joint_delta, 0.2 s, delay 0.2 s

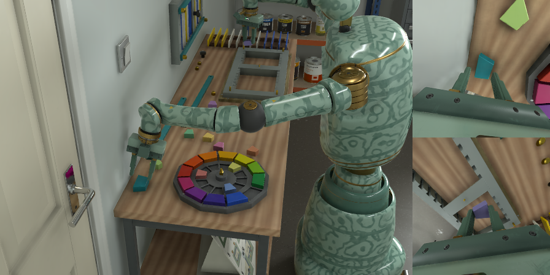R joints 130 77 -112 89 -123 115 -94, 490 -512 152, 0 -1 -100, 92 -38 0, 32. L joints 94 32 -75 37 93 -93 -53, 718 424 48, 20 18 -96, -98 -3 -21, 47. Torso joints 207. Base. Camera 275 1638 973, 16 -83 -53, -98 -19 -1

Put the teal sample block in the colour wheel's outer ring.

R500500500500500500500487 L479490498483480533489500 B500500500
